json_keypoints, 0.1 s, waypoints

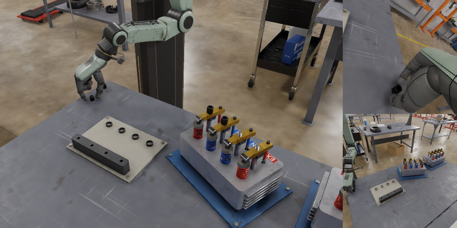R 166 -464 21, -1 -4 -100, -10 -99 4, 14, tips 20 32 149, 20 80 150, 8 52 89, -13 49 80. Base. Camera 1205 -687 703, -69 39 -61, 50 87 -1
{"arm": {"points": [167.1, -459.2, 141.0, 168.1, -446.4, 20.5, 164.7, -480.7, 21.7], "thumb": [19.5, 32.3, 148.9], "index": [20.3, 79.5, 150.3], "middle": [8.1, 52.2, 89.1], "ring": [-13.4, 48.6, 79.8]}, "base": [0.0, 0.0, 0.000]}

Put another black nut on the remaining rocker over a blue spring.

{"arm": {"points": [167.2, -459.1, 140.9, 168.1, -447.7, 20.4, 164.9, -479.4, 21.6], "thumb": [19.5, 35.3, 148.9], "index": [20.8, 76.0, 150.3], "middle": [8.0, 52.7, 88.7], "ring": [-13.4, 48.6, 79.9]}, "base": [0.1, 0.0, 0.001]}
